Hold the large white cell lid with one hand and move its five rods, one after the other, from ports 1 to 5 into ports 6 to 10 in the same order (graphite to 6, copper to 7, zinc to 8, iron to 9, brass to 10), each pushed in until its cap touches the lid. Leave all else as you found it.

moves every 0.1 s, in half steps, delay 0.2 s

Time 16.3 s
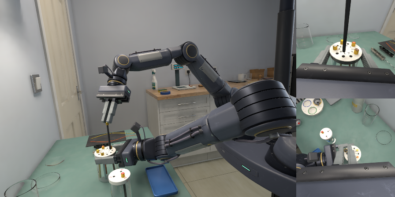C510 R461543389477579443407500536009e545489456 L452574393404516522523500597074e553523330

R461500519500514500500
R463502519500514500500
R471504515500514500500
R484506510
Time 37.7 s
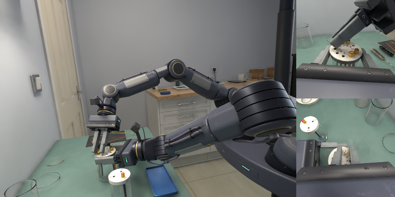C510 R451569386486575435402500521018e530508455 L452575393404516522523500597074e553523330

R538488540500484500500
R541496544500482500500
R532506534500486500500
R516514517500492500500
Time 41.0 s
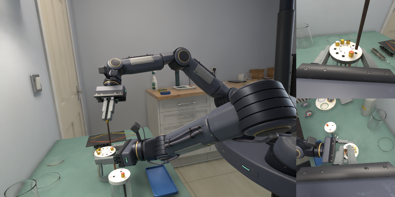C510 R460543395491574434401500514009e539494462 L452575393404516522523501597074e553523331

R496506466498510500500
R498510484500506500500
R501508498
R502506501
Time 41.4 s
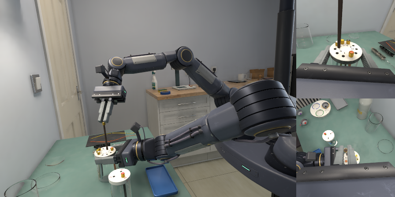C510 R459543386484574435403500524009e540494456 L452575393404516522523500597074e553523331

hold
hold
hold
R502504501
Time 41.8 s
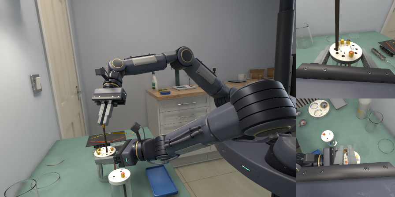C510 R459544386484574435403500525009e540494457 L452575393404516522523500597074e553523331

R502508501
R502508501
R500506502
R500506500
R502506500
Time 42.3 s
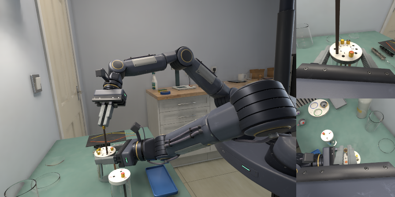C510 R459546386484574435403500525009e540494457 L452575393404516522523500597074e553523331

hold
R502500501
hold
hold
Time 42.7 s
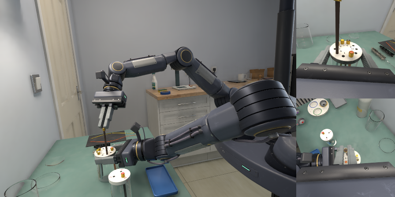C510 R459547386484574435403500524009e539495457 L452575393404516522523500597074e553523331

R502510500
R502522500502500500500
R502532500
R502536500
R502528500
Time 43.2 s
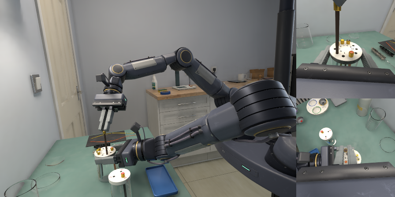C510 R459552386484575436403500524009e539495457 L452575393404516522523500597074e553523331

R502520501
R500516502
R500516502502500500500
R500514502
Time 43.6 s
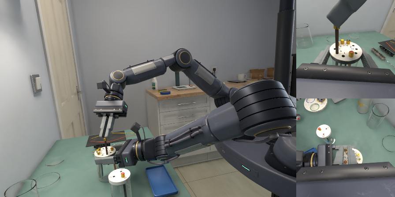C510 R459556386484574435403500525009e538496457 L452575393404516522523500597074e553523331

R502516501
R502530501
R502544501
R502550500502500500500
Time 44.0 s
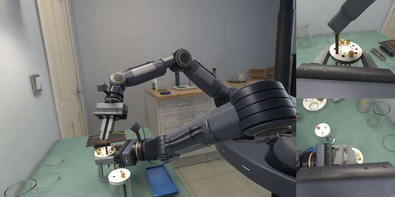C510 R459560386483575435403500525009e537497457 L452575393404516522523500597074e553523331

R502548500
R502538501
R502526501
R502512501
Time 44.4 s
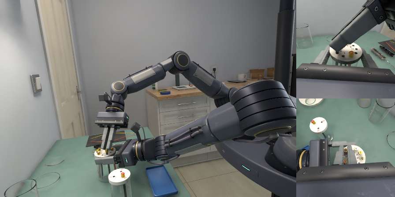C510 R459568386483575436403500525009e535499457 L452575393404516522523501597074e553523331

R502502501
hold
hold
R502506500502500500510
R502506500502500500509
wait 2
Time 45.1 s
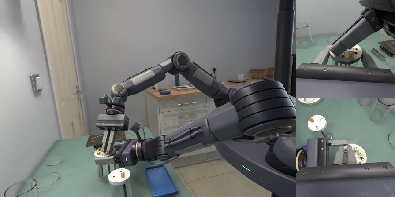C510 R459569386483575436403500525009e535500457 L452575393404516522523500597074e553523330

R500498500
hold
R502492500
R502482501
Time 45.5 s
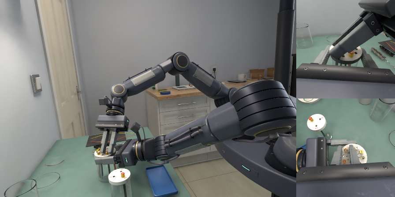C510 R459570385484575436403500525018e535500456 L452575393404516522523501597074e553523331

R491474506496500501500
R474478512492500502500
R463488519490500502500
R459498520488500503500
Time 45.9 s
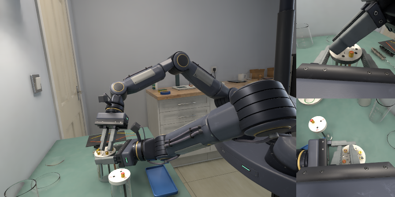C510 R457566386483574435403500525018e534501458 L452575393404516522523501597074e553523331

R469506515490500502500
R487512507
R500512502
R502512500
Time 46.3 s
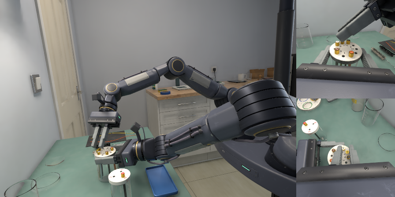C510 R449566390482569430403500525018e530506460 L452575393404516522523501597074e553523331

hold
hold
R502498501
R502500501
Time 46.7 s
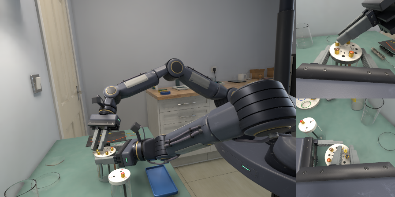C510 R449568390482569430403500525018e530507460 L452575393404516522523501597074e553523331

hold
hold
R502498500500500500482
hold
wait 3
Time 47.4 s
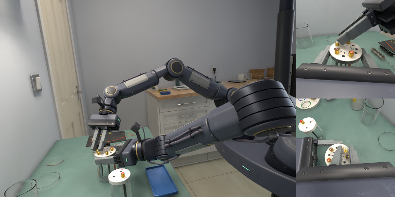C510 R450569390482569430403500525010e530507460 L452575393404516522523501597074e553523331

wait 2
R502496501
R502490501
R502474501
R502458501
R502450501
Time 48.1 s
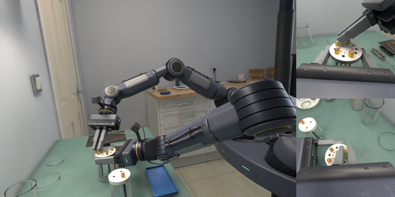C510 R450568390483570430403500525009e530506460 L452575393404516522523501597074e553523331

R502442501
R502438501
R502440501
R500444502
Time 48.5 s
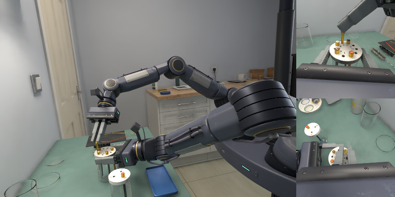C510 R450560390483570431403500525009e532504459 L452575393404516522523500597074e553523330

R502452501500502500500
R502458501500508500500
R503466503500516500500
R514478515500520500500
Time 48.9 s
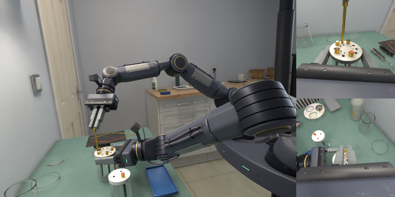C510 R450546390481569430403500526009e535500459 L452575393404516522523500597074e553523330

R527486527500522500500
R533496535500522500500
R532502532500520500500
R519508520500512500500
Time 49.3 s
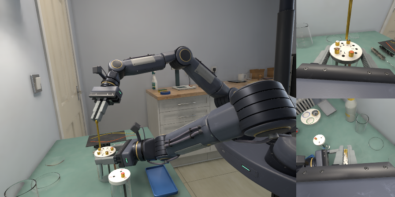C510 R453542394471569434409500541009e544489463 L452575393404516522523500597074e553523330

R508510508
R502508501
R502504500
hold
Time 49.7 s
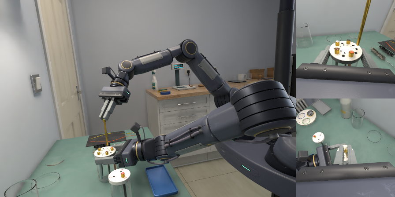C510 R456544397466569436412500547009e547486465 L452575393404516522523500597074e553523330

hold
hold
R502504500
R503510497
R502508500
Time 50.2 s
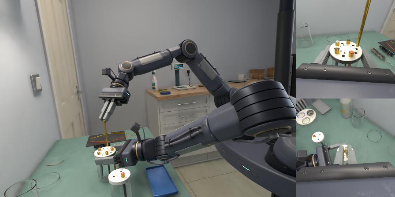C510 R456544397466569436412500547009e547486465 L452575393404516522523500597074e553523330

R500506502
R500506502
R500506500
hold
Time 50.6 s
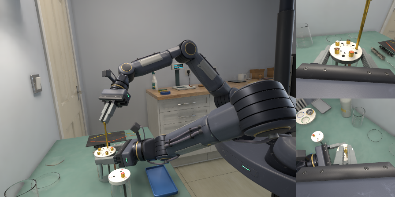C510 R456546397466569436412500547009e547486465 L452575393404516522523500597074e553523330

R502500501
hold
hold
R502508500
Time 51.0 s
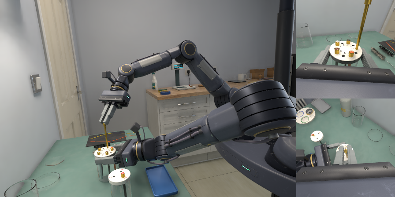C510 R456547397466569436412500547009e546487465 L452575393404516522523500597074e553523330

R502520500
R502532501
R502536501
R502530500
